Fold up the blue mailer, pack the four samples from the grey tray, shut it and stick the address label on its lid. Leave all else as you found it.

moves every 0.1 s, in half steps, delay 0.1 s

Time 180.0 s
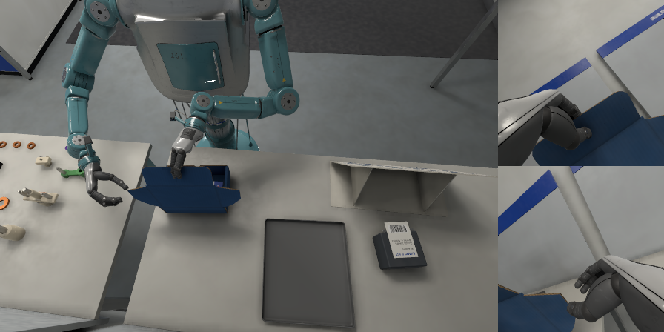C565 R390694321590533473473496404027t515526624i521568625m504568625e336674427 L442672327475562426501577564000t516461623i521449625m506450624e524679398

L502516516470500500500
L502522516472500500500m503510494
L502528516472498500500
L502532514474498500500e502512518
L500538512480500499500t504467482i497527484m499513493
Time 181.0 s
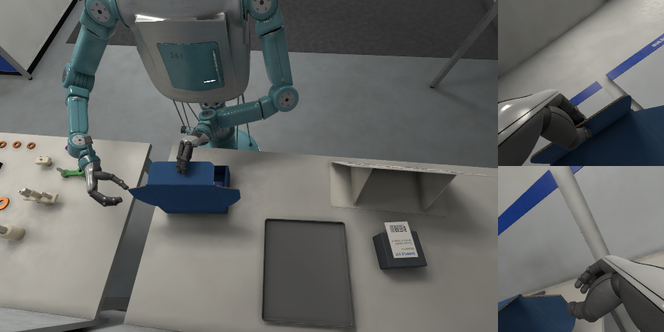C565 R390695321590533473473496404027t515526624i521568625m504568625e336674427 L442681334474529408500595530000t515462623i521450624m505448624e525685407

L499530508498500500500t500499499i500498500m500499500
L496528512500500498500t501500499i500498500
L497526510500500498500t501499500
L497526506498500500500t501500500i500501500m500502499
L496530499496500499500t500503500i500498500m500500499
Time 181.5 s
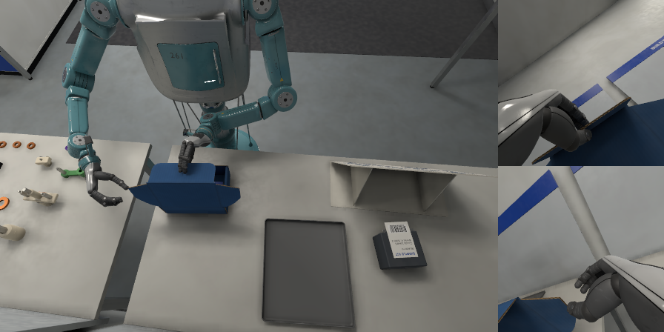C565 R390695321590533473473496404027t515526624i521568625m504568625e336675427 L442685337474525407500597526005t515463623i521445625m505443626e524686408

L497534495496500499500t500509500i500490499m500493498
L499532492498500500500t500505501i500494499m499499498
L499530492498500500500t500509501i500490498m499495498
L499528492496500499500t500509501i500488498m498494498
L501530490496500499500t500506500i500488498
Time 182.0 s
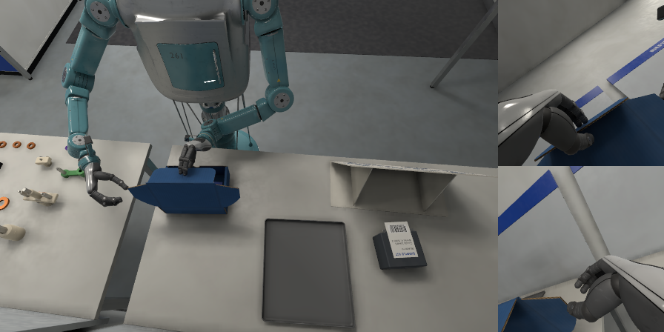C565 R390694321590533473473496404027t515526624i521568625m504568625e336674427 L442691336474519405500598520030t515474624i521432624m504427626e521687409

L502528488496498499500t500502500i500493500
L502528486496498499500t500505500i500495501m499500498
L502528486498498502500t500506500i500498502
L502528484498498502500i500500501m500505498
L502526484498500500500i500502501m500508498
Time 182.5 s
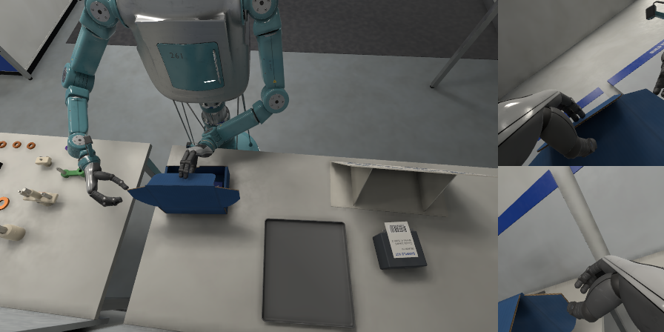C565 R390695321590533473473496404027t515526624i521568625m504568625e336674427 L441697334474514404500599514047t515481624i521422625m503417625e516688408

Li500503500m501509498
Lm500509499
L503504496502498500500i500501500m501509500
Lm500508500
Lm500508500
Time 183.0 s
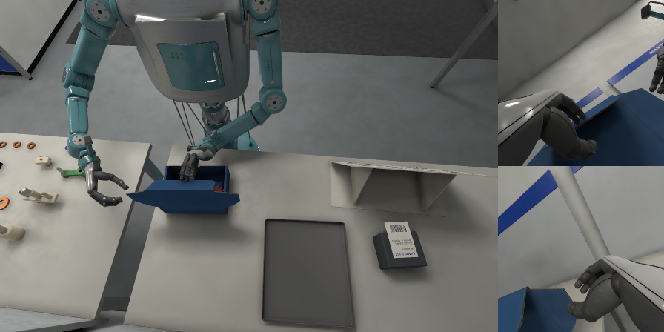C565 R390695321590533473473496404027t515526624i521568625m504568625e336674427 L442699333474513404500599513044t515482624i521424625m504423624e515688407

hold
hold
L507494511518500500500m501504500
L510484528532500500500
L513478540538502501500
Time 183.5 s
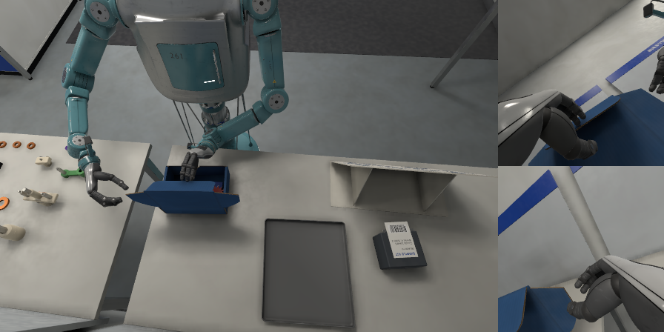C565 R389695321590533473473496404027t515526624i521568625m504568625e336675427 L442697336474523406500597524042t515482624i521424625m504427625e521688410

L515478538538502501500m500501500
L522480533538504501500e550494521
L529480526538504505500m499498500e551488513
L535480523537504507500m500496500
L535482523537504507500
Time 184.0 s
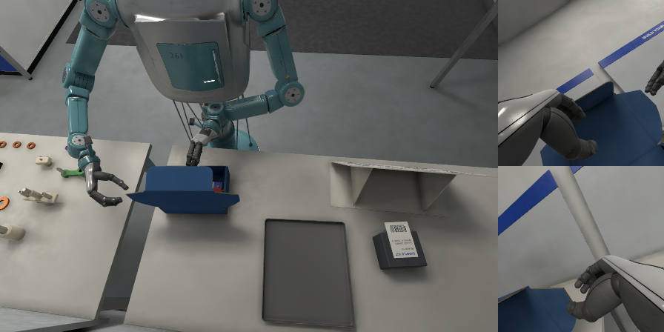C565 R390695321590533473473496404027t515526624i521568625m504568625e336674427 L448693344470551419499585553042t515482624i521424625m504427625e531687415

L533482523537504507500
L534484519537504507500t500497500i500503500m500503500
L539490511537506511500t500495500i500505500m500504500
L544494502534506515500i500505500m500504500e558460492
L547498496534506517500t500496500i500505500m500504500
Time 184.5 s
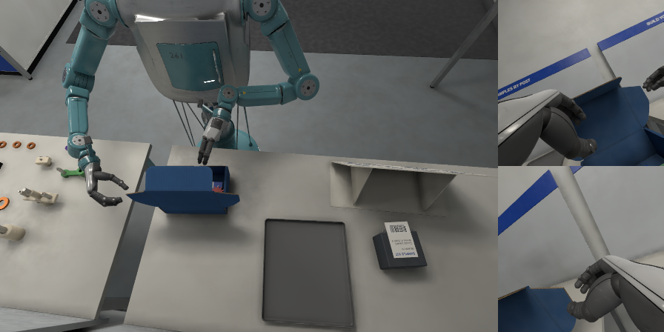C565 R390695321590533473473496404027t515526624i521568625m504568625e336674427 L457691350461572442496562579037t515479624i521428625m504427625e543682417

L547500494534506519500t500496500i500504500m500504500
L545500494534506519500t499500500i500501500m499500500
L547500492534506519500t500490498i500507498m500503499
L547498492534506517500t500499500i500501500m500501500
L548500490532504518500t501493499i500505499m500503500
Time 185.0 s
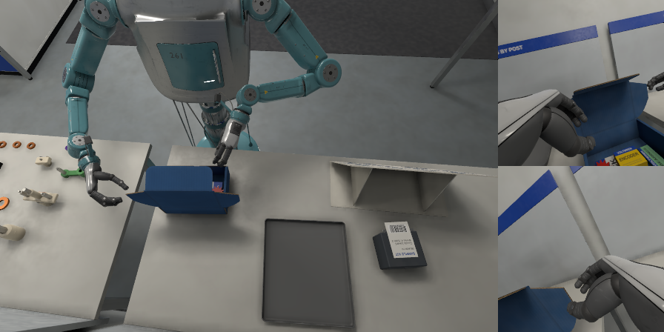C565 R390695321590533473473496404027t515526624i521568625m504568625e336674427 L470691349445578470493531595024t515472623i521435624m504432625e562666416

L551504481527502524500t501485496i499509498m500505499
L557508469520500531500t500502501i500498501m500500501
L561510464516498532500i500495501
L561512464516498532500
L559512464516498534500m500499500
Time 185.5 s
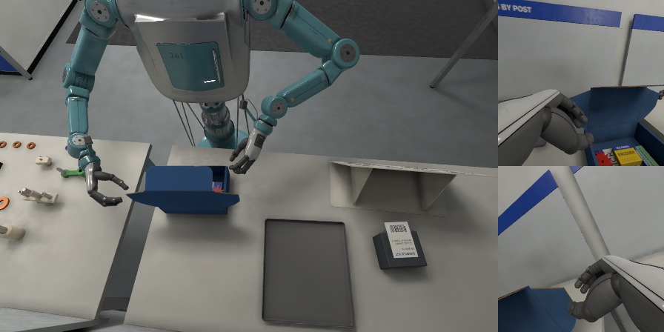C565 R390695321590533473473496404027t515526624i521568625m504568625e336674427 L484692343426565484488510599025t515473624i521433625m504432626e571654421

L556512459514498534500
L542510441506492533500
L527508419498488532500
L514510411494486529500
L512510415492486527500
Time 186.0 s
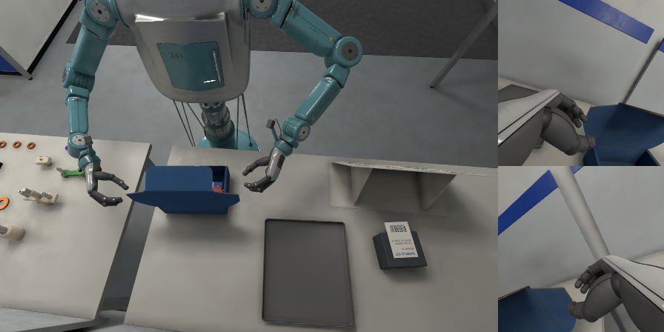C565 R390695321590533473473496404027t515526624i521568625m504568625e336674427 L493694328412543482481502598027t515474625i521433625m504432625e571652418

L507508446496492518500
L503504480
hold
L500502502500498500500
hold
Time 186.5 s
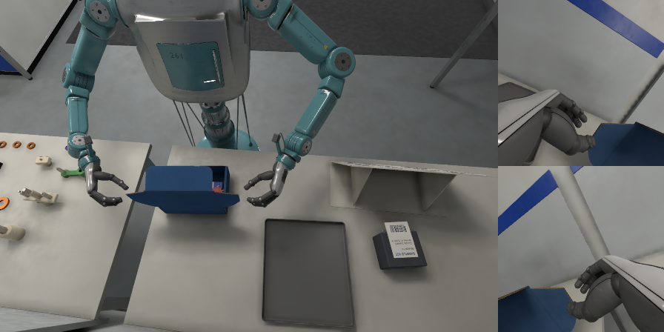C565 R390695321590533473473496404027t515526624i521568625m504568625e336674427 L494694319409533476476502597027t515474625i521433625m504432625e566657412

hold
R523500491504502501500 L471500490502502498500t500499500i500501500m500501500
R543500482508502499500t501504499i500497499m500499500 L446500481504502499500t500495500i500502500m500503500
R541498483t500502500i500497500m500498500 L448500485504502501500t500493500i500504500m500505500
R531500492t500504500i500495500m500496500 L464500495i500504500m500505500
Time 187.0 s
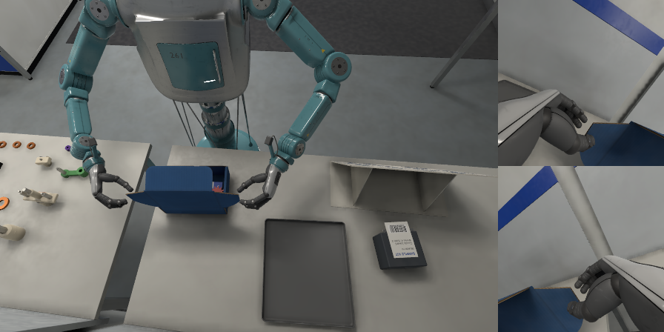C565 R396695318590534474472500404023t515528624i521566625m504567625e336672422 L486695316409534478477500597021t515470625i521434625m504435625e562660408

R528498502m500496500e498494488 L474498500i500505500m500504500
R524498501t500503500i500496500m500496500e499494490 L477500503t500495498i500503499m500502499
R514500498t500501500i500498500m500499500 L486500500t500500499i500501500m500501500
Rt501509498i500494498m500498499 L494500499t500501500i500501500
Rt500500501i500499500m500501500 Li500500501
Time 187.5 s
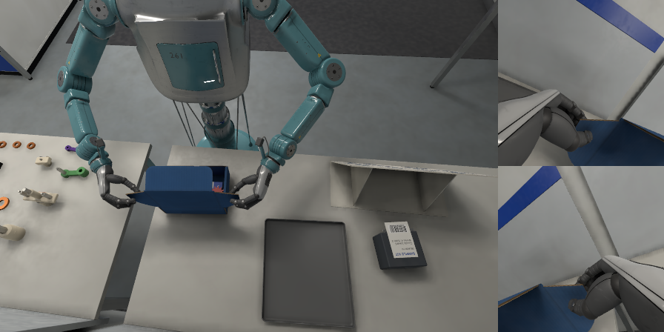C565 R401694318590534474472500404015t515532624i521560625m504563625e337672420 L482694316409534478477500597013t515466624i521438625m504438625e559663408

Rt500504499i500497499m500498500 Lt500500501i500501500m500502500
Rt499498501i500501501m500499501 Lt500496500i500505500m500505500
Rt500504500i500497500m500496500 Lt500495500m500505500
Rt500502501i500498501m500495500 Lt500495500i500505500m500505500
Rt500504500i500496500m500495500 Lt500495500i500505500m500505500
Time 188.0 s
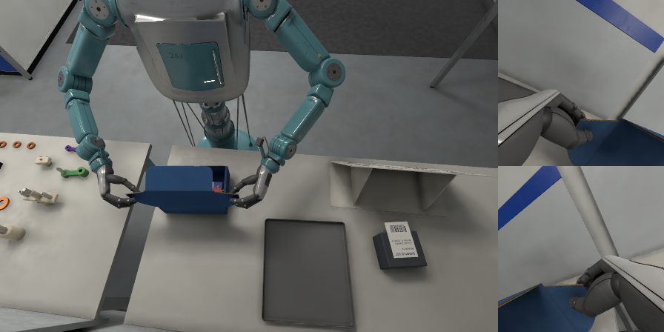C565 R401694318590534474472500404008t515536624i521557625m504559625e337672421 L482694316409534478477500597005t515463625i521443625m504443625e559663408

Rt500504500i500496500m500495500 Lt500495500i500505500m500505500
Rt500505500i500495500m500495500 Lt500500499i500505500m500501500
Ri500495500m500495500 Lt500493497i500504498m500503498
Rt500503499i500499499m500499499 Lt501485494i499507496m500505497
Rt501510496i499495497m500497498 Lt502479492i499510495m500506497
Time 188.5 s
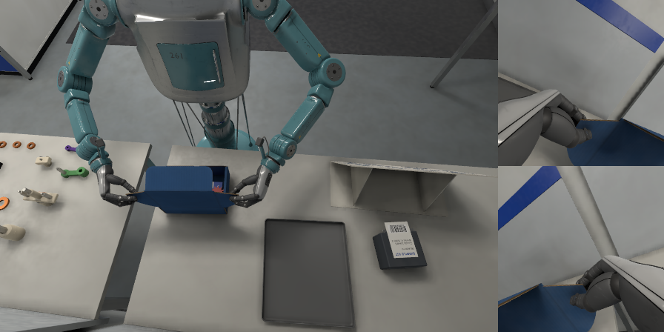C565 R401694318590534473472500404001t515538625i521553626m504555626e337672421 L481694316409534478477500597000t515461624i521448625m504446625e559663408

Rt502518493i499491496m500495497 Lm500506497
Rt502519492i499489495m500494497
Ri499488495m500493497 Lt502482493i499511495m501507496
Re483480492
Re472460482
Re473454478
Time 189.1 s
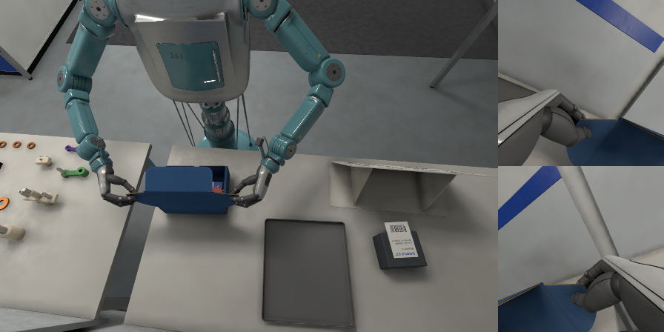C565 R401694318590534474472500404000t515541624i521553625m504555625e336670420 L481694316408534478477500597000t515460624i521447625m504446625e559663408

Re478460481
Re486470486
Re491480491
Re495486495
Re496492497
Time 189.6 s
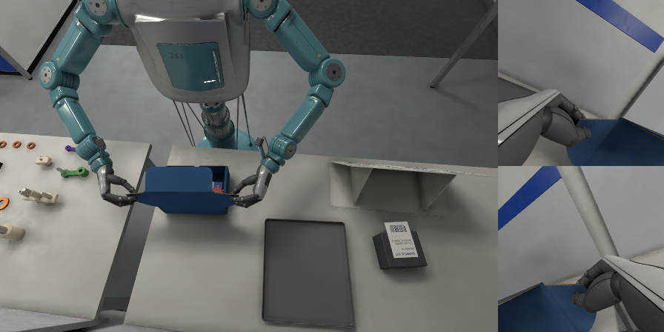C565 R401694318590534474472500404000t515541624i521553625m504554625e331662415 L481694316408534478477500597000t515460624i521447625m504446625e559663408

Re496494497
Re496496499
Re498496500
Re498496500
Re498496500
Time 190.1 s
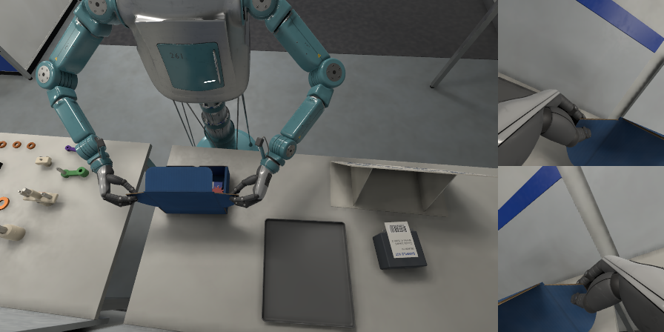C565 R401694318590534474472500404000t515541624i521553625m504554625e330660414 L481694316408534478477500597000t515460624i521447625m504446625e559663408

Re498498500
Re498498500
Re498498500
Re498498500
Re498498500
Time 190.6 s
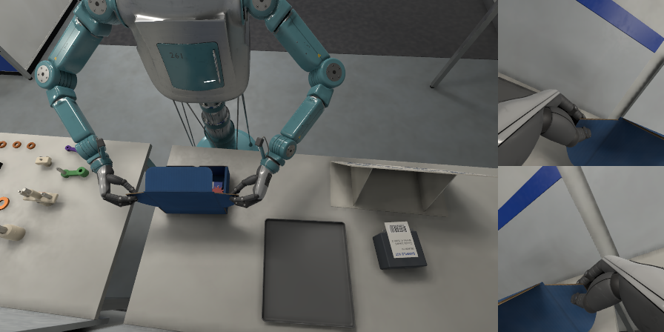C565 R401694318590534474472500404000t515541624i521553625m504554625e330660414 L481694316408534478477500597000t515460624i521447625m504446625e559663408

R499500504500504500500e499510508 L497500504500496500500
R504500517500516500500e503534535 L494500517500484500500e482554544
R506500529500530500500t501517493m501493496e514560558 L492500529500474500500e464586574
R513500538498544500500 L489500537500466500500e438604588
R519500541496550499500 L483500538500460502500e413604591
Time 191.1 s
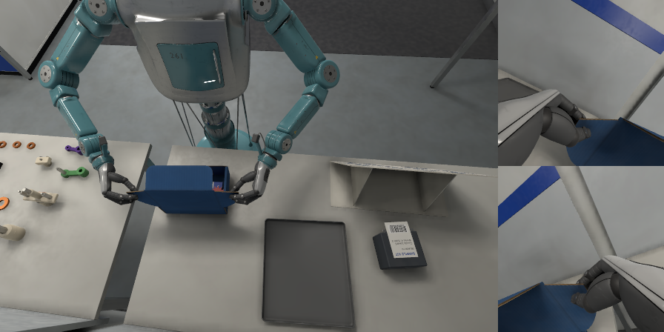C565 R402695321587535465463500407000t515541624i521553625m504555625e332669423 L481694319412535467464500593000t514459624i521447625m504445625e553678421

R525500538498546498500 L477500537500458502500t504484494m500509496e391594586
R534500533500540498500 L469500534500458502500e374580578
R540500530500540498500 L461500531500460502500e364564568
R543500526500540498500 L458502527500460502500e370544553
R544500520500540498500 L459502521500460500500e384526535
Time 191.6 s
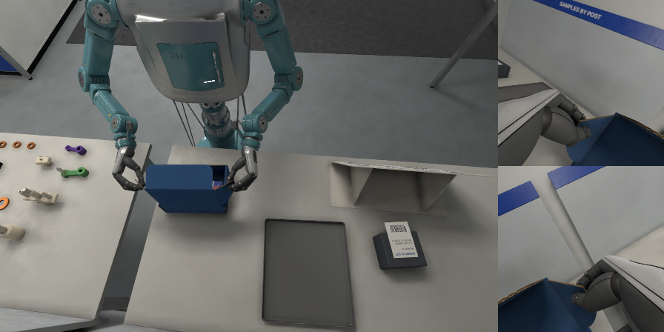C565 R405695328568535436432499427000t515541624i521554625m504554624e347685435 L477694327428534440436500577000t516459624i521447625m504447625e529694437

R545502514500538500500 L458502514500460500500m501505497e401514519
R537502507500530500500 L462502509500468502500t501482492m500504498e425506506
R530502504500520498500 L471502504500478502500e450502499
R522502503500510498500 L480500501
hold
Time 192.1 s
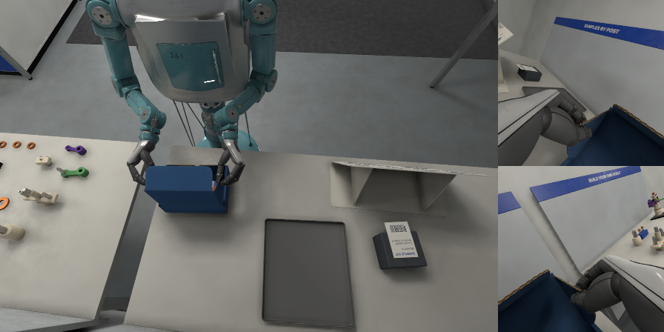C565 R412694331544534417412500453000t516540624i521554625m504553624e372696439 L471694330451534420414500552000t517460624i521446625m504447624e507698442

hold
Rm500495498 L490502499
R510500499502494500500t500515494i499488495m500496498 Lt500485494i500510496
R502498500504482499500t500506498i500495498m500498499 L494500499502510502500t500494498i500504499m500502500e528498488
R490494503504468499500t500499500i501500500m501500500 L500496500502518500500t500501500i500499500m500499500e564496476
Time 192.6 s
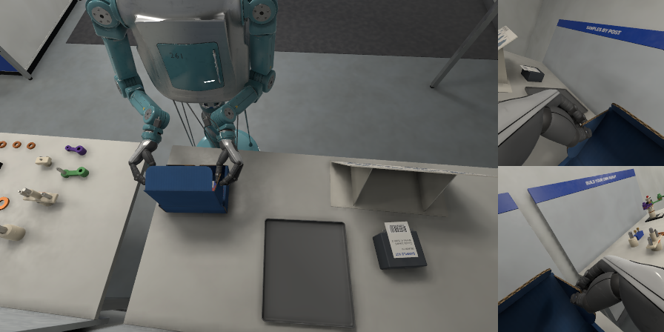C565 R412694331544534417412499453000t516540624i520555625m504554624e372696439 L470694330451534419414500552000t516460624i521446625m504447624e506698442

R489494505502472498500t500499500i500501500m500501500 L506494499502522500500t500501500
R495496503502484500500i500499500 L510494499502524500500t500499500i500501500m500500499
R490498497502482500500i499500500 L521496495502530502500t500499500i500501500m500500499
R475498491500470500500t500499500i500500499m500501500 L532498488500538502500t500501500i500500499m500499500
R463500491500462498500t500492500i500507499m500507500 L536498487500542500500t500507499i500493499m500492500
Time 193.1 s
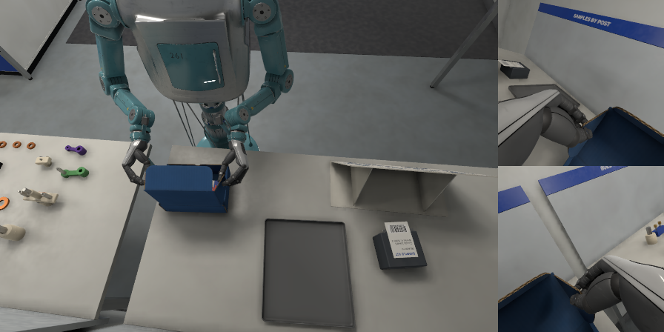C565 R409694331560536429423501436003t516538624i520557626m504555624e358692438 L474694329435535433428499569002t516462624i521444626m503446624e524696437

R462500497500458498500t500496500i501505499m500503500e393430486 L535500493500542500500t499505500i500495500m500496501
R461500507500458500500t500494500i500507500m500507500e397420488 L538500503500540500500t499506500i500493500m500494501
R458500514500460500500t499498500i500501500m500503500e408414492 L541500512500540500500i500498500
R457502506500460498500t499492500i500506501m500508501 L542500504502540502500t499508500i500494500m501492500
R455500492500460498500t499488500i500510500m500512501 L544502488502540502500t500512500i500489500m501488500
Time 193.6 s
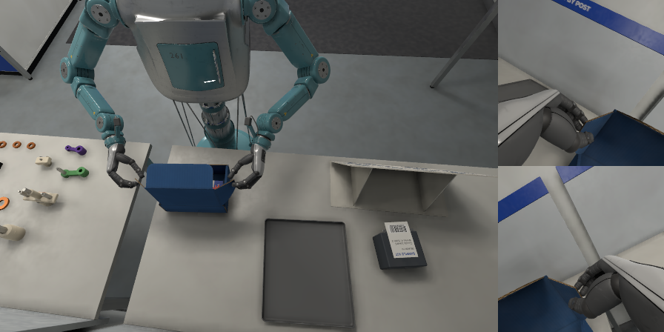C565 R400694333582535455452501413016t516532624i521563625m504563624e333674435 L483694330415535461458499591016t515469624i521437625m503438625e554679430

R454500482500462500500t500488500i500511500m500512500 L544502476500538500500t500512500i500489500m501488500
R456500480500466500500m500508500 L544500476500534500500i500492500m500492500
R464500479502470502500t500499500i500501500m500501500 L538498475500530498500t500501500i500499500m500499500
R480498471503472510500t500496500i500504500m500503500 L520498468501528490500t500504500i500496500m500496500e502418426
R493496461502472516500t500496500m500503500 L503498462502528482500e484432423
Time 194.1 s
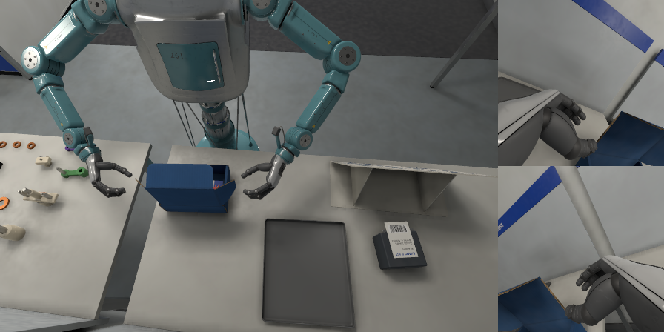C565 R390694329592537485483501401039t515520624i521574625m504574625e322649419 L493693325407536491490499599040t515480624i521426625m504426625e569648409

R500494456503470521500 L494498457503530478500
R500494452503468525500 L496494453501532476500
R501492450502468527500 L495492451500532474500
R502494452503470525500e548474430 L494492453499530476500
R502494468502480516500 L496494467500520484500
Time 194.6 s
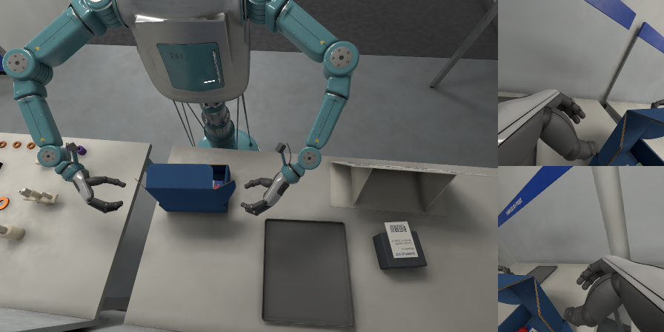C565 R390693317583554511511503401046t515516624i521578625m504578625e331637399 L492693314417554516517498598047t515484624i521422625m504422625e557634389

hold
hold
hold
R526502502498502500500 L473502502498500500500
R552504503494502499500 L449504505496500499500
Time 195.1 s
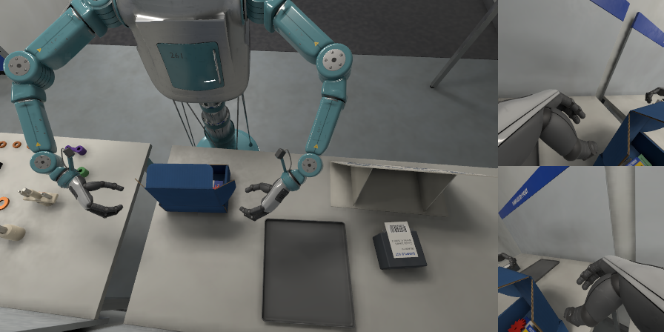C565 R392692316581557513514503401046t515516624i521578625m504578625e333637397 L490692312420557519521497598047t515484624i521422625m504422625e555633387

R566504507494500501500 L436504508494502499500
R563502509494500501500 L440502510494502501500
R554500519 L448500523496500501500
R544500532 L461500535
R536498531 L467500536
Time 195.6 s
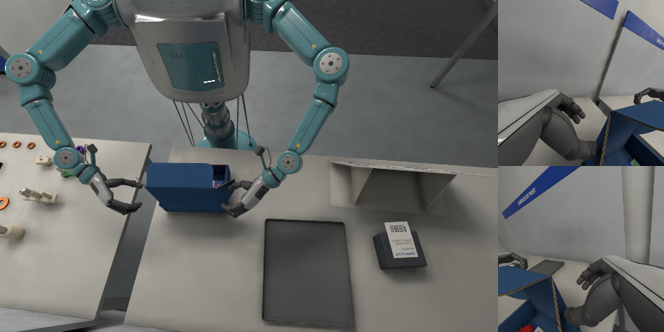C565 R406693320581558510513499401046t514516624i521578625m504578625e333637396 L476693317420557517521501598047t515484624i521422625m504422625e554634386

R535500525 L468500528
R532502514 L470500516
R531500508 L472500510
R525498505t503500500 L475498509
R521496509498500500500 L478496511498500500500t503500500
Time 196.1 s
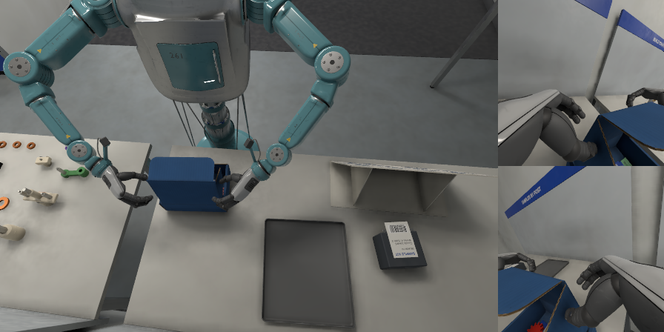C565 R414693324581558510514499401047t513516624i521578625m504578625e334636396 L469693321420557517521501598047t513484624i521422625m504422625e554634386

R517500524486500500500t504500501 L484500526486500500500t504500501
R515506540472500500500 L491506539471500502500
R510510546466500499500t504500501 L496512546465500503500
R505512541464500501500 L500512542463500503500t503499500
R503516537464500501500 L501516538463500503500
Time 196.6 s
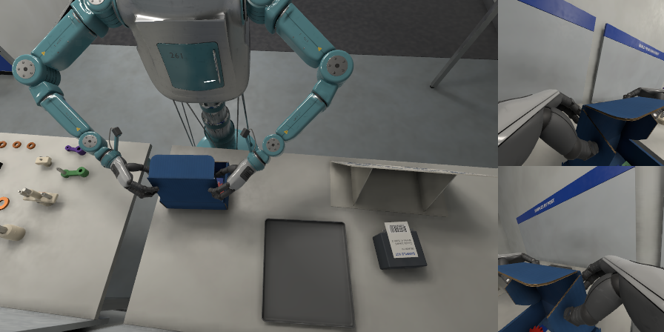C565 R417694331581559499514480403047t516516625i521578625m504578625e330644403 L467694329419559506522520595047t515484625i521422625m504422625e559644393

R501520536462500501500 L501520534463500503500
R501524536462502501500 L503522535463500503500
R501526534464502501500 L503524535463498503500
R502530533464500501500 L502528533463498503500
R500532530464500501500t500499499i500498500 L502532531464500501500
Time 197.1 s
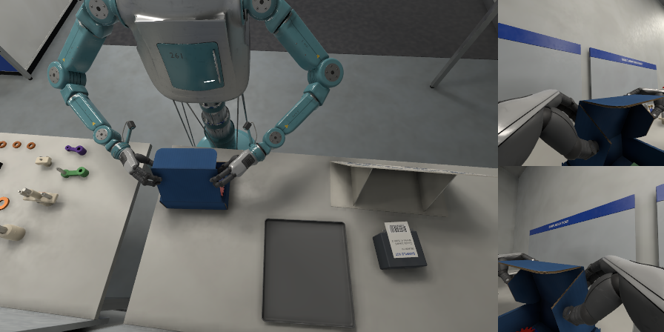C565 R417699339580557480514449415047t517516625i521579625m504578625e332668423 L467699337418556487521551584047t517484625i521421625m504422625e559666413

R500536528464502501500 L502536529464500501500t500501500i500502500
R500536526463500503500t499500499i500497500 L502536527464500501500t499500500
R499536522467494508500 L503534521466504495500t499500500
R498530516472488514500t498501500 L502530516469512488500t499500500
R497522510479484521500i500497500 L503522508476518481500t499500500
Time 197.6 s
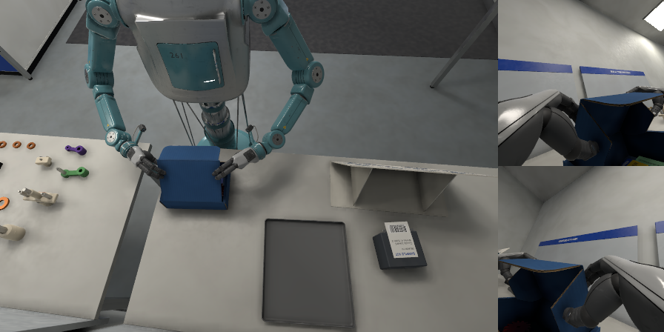C565 R417707346578551465521425438049t516515624i521579625m504578625e347686440 L468707344419552472527575561048t516485625i521422625m504422625e548683429

R497514506485482524500 L503514505483518477500e511488479
R498508502492488517500i500496500 L502506502490512485500t499499500i500502500e508490487
Rt500502500
Rt500503501 Lt499498500i501503501
hold
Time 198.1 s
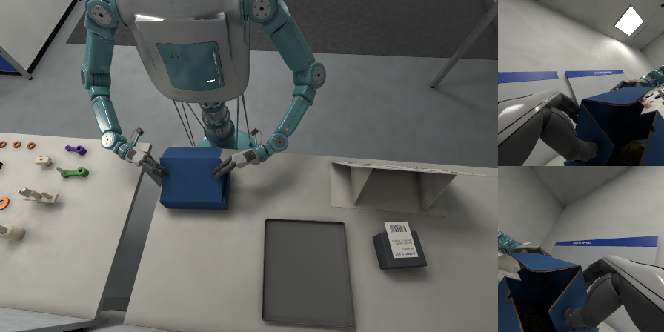C565 R416709347575558467535424446048t514514624i521578625m504578625e345684437 L469709345423558474540576551049t515486625i521422625m504422625e550681427

R500502500500498500500t501501501i500499500m500503500 L500502498502498502500
R498498500500488500500t501500500i500500501 L504504499505488511500t501497499
R494496499502476498500i500501500 L510506499509478521500i499501499
R492494501502468498500 L512508500511474526500
R492494501502466498500t501500500 L514510500511472526500
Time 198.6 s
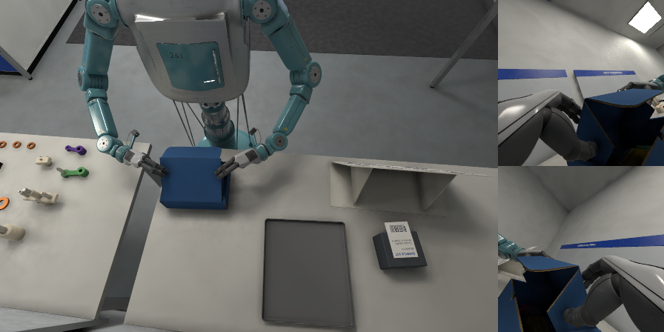C565 R415708347578557476541424449051t515514625i521580626m504580625e344682434 L470709344420551468526577558046t514483624i522423626m504422625e547684431

R494494499500468498500 L514510500511472526500i500500499
R494494501502470498500t500501500m500498500 L512510502511472526500t501500501
R497492506514484504500t500505499i500497500m500499500 L508512501511476520500i500499500
R499490510527500510500t500509499i500494500m500498500 L502514498510480515500t501501501
R500488512533510512500t500510498i500493499m500498499 L498512498507482511500
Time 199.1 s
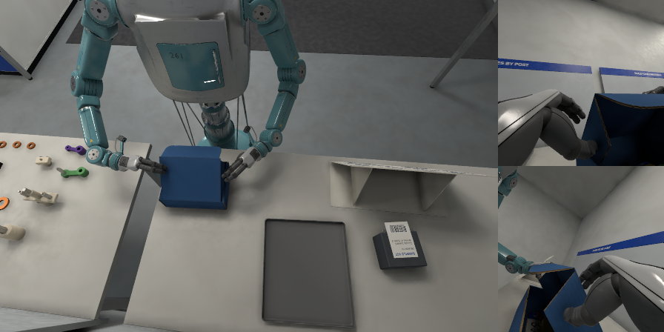C565 R414706349580560499552430452046t515518624i521578626m504579625e341677423 L473712343420538453494572569045t515483624i521423625m504422625e534692445

R501488510533510512500t500497500i500499500m500499500 L498514500507484509500
R503488510533510511500i500502500 L498514500505490505500t501501500
R503488508533510512500 L500516500
R503490508533510512500i500502500 L500516500t501502500
R503488508533510511500t500497500i500503500m500502500 L498516500
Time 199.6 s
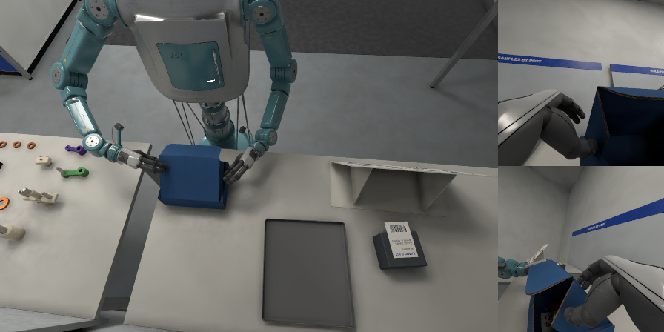C565 R415704352573567511553454429048t515516624i521579626m504578625e331666422 L473715343422536448486570570043t517480624i521422625m504422625e529694448

R503488508531510508500t500493500i500509499m500507500 L498514498500500500500t498505500
R501490508532512504500i500509499m500508500 Lt496508501
R501490508532512502500i500505500m500507500 Lt494509501
R501490508534512503500i500500501 Lt493511501
R503488508534512503500 Lt492512501
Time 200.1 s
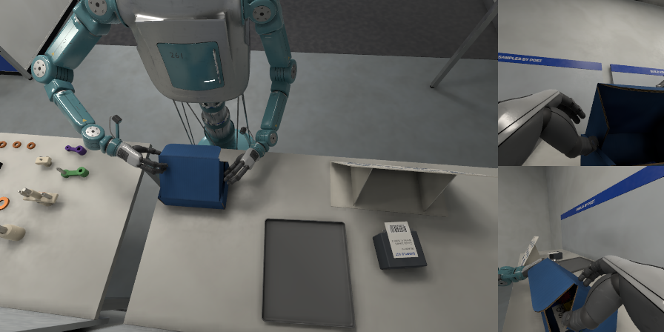C565 R415700355572565523546480414064t515509624i521587625m504589625e326656418 L473716343422536449485570570041t520478624i521422625m504422625e529694447

R503488508534512503500i500498500e487452476 Lt491513500
R505490507530510502500m500497500e489432462 Lt491514500
R503492506528510502500m500495500e494420453 Lt490514500
R497496504522508501500m501493500e499440466 Lt490515500
R495502503512504502500m501493500 Lt489515500
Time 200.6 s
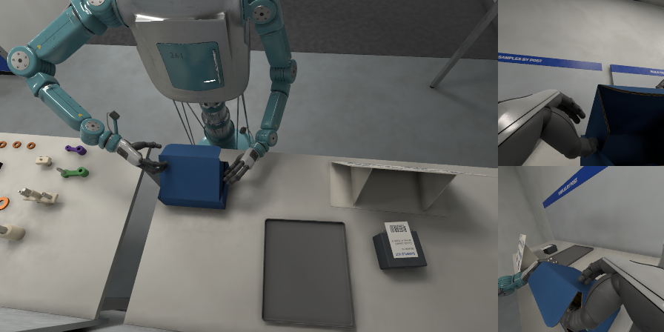C565 R416697357574560532538502408064t515509624i521585625m504591625e324643411 L473715343422535449485570570043t519480624i521422625m504422625e529694447

R498504502m500492500 Lt488516500
Rm499493500 Lt488517500
Rm499493499 Lt488517499
Rm499494499 Lt487518499
Rm499494499 Lt487518499
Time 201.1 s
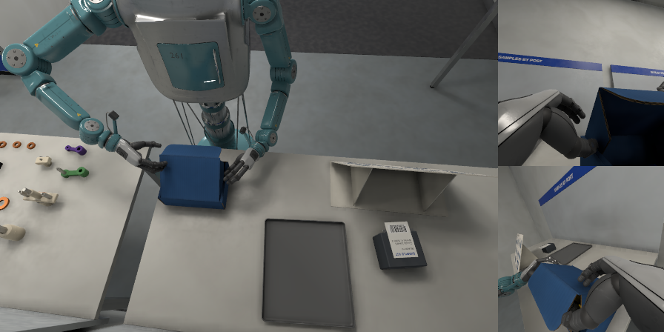C565 R416698357574559532537504407062t515509624i521585625m505586625e324639409 L473715343422535449485570570044t517481624i521422625m504422625e529694447

R497502510502504500500 L498514500t486519499
R495500522502510500500t500502500i500499500m500496500
R501500522500520500500t500503500i500498500m500499500 Lt486520498
R510502514498530498500t500507500i500495500m500498500
R517504506497536495500t500510500i500494500m500497500
